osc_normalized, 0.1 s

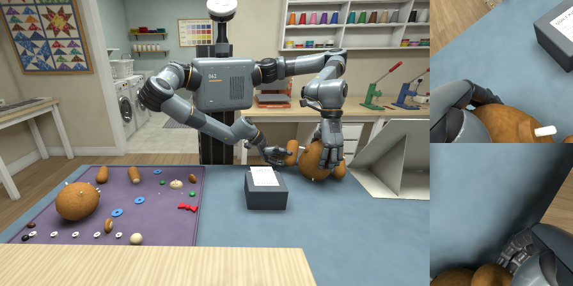R 418 164 57, 54 83 -12, -38 12 -92, 44, tips 16 15 123, 26 76 125, 6 76 125, -14 43 56. L 509 226 115, -39 7 -92, -90 17 40, 96, tips 11 9 122, 29 -101 125, 6 -105 124, -17 -99 121. Base. Camera 1068 -290 469, -88 21 -42, 24 97 -2

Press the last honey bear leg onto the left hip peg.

[0.000, 0.000, 0.000, 0.000, 0.000, 0.000, 0.05, 0.000, 0.000, 0.000, 0.000, 0.000, 0.000, 0.000, 0.000, 0.000, 0.000, 0.000, 0.000, 0.000, 0.000, 0.000, 0.000, 0.000, 0.000, -0.67, 0.000, 0.000, 0.000, 0.000, 0.000, 0.000, 0.000, 0.000, 0.000, 0.000, 0.000, 0.000, -0.001, 0.000, -0.001]
